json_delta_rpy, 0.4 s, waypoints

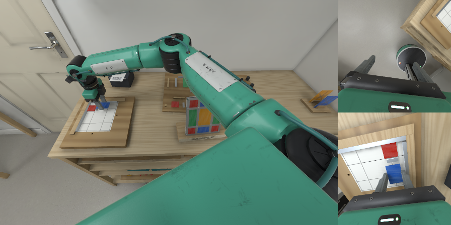R 670 59 54, 0 0 -100, 89 -45 0, 39. L 384 402 274, 0 0 -100, 0 -100 0, 110. Base. Head -28 52. Camera 121 -33 548, 54 -29 -79, -47 -88 0

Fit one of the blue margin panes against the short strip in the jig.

{"right": {"position": {"x": -0.7, "y": 0.3, "z": -14.5}, "grip": 0.26}, "left": {"position": {"x": 0.1, "y": 0.0, "z": 0.0}, "rotation": {"roll": 0.1, "pitch": -0.1, "yaw": 0.0}}, "base": {"forward": 0.0, "left": -0.1, "turn_left": 0.0}}
